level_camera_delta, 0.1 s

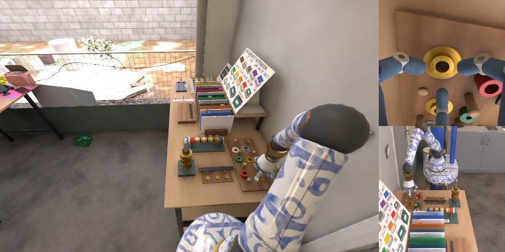R 356 697 393, -1 100 0, -95 -1 30, 43, tips 0 -30 132, 25 15 132, -25 15 132. Base. Camera 735, 0 68 74, 100 0 0

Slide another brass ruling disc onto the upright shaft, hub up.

R500512499500500500499i500500500m500500500
